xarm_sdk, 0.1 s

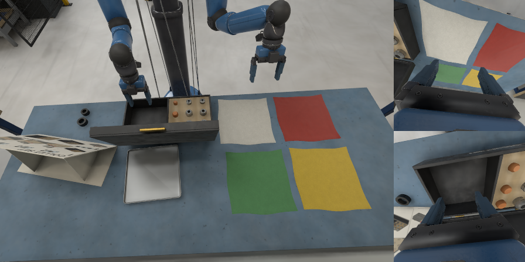R 455 -133 146, 19 1 -98, 0 100 1, 72. L 445 405 224, 34 0 -94, 0 100 0, 94. Base. Camera 958 106 788, -46 0 -89, 8 100 -4
right.set_servo_cartesian([455.3, -132.9, 146.2, 179.5, 10.9, -179.9])
right.set_gripper_position(651)
left.set_servo_cartesian([444.9, 405.1, 224.0, -180.0, 20.0, -179.8])
left.set_gripper_position(849)
base.move(0.0, 0.0, 0.0)

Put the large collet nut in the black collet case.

right.set_servo_cartesian([463.1, -183.1, 143.7, 179.9, 11.4, -180.0])
right.set_gripper_position(665)
left.set_servo_cartesian([445.0, 404.9, 224.0, -180.0, 20.0, -179.8])
